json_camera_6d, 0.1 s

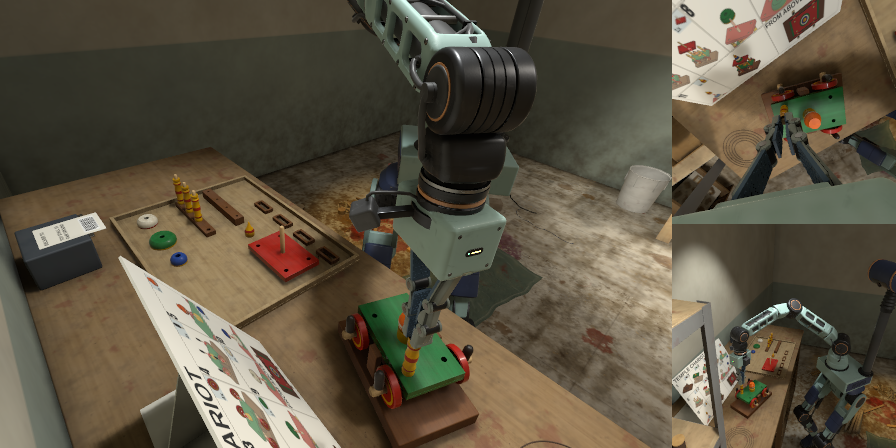R 101 126 457, -4 83 56, -36 -53 77, 7. Base. Camera 535, 4 -82 -56
{"arm": {"position": [0.101, 0.126, 0.457], "rotation": [-0.931, 0.172, -0.321, -0.362, -0.531, 0.766], "gripper": 0.007}, "base": [0.000, 0.000, 0.000]}

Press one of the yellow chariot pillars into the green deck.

{"arm": {"position": [0.100, 0.126, 0.456], "rotation": [-0.931, 0.173, -0.320, -0.362, -0.533, 0.764], "gripper": 0.000}, "base": [0.000, 0.000, 0.000]}
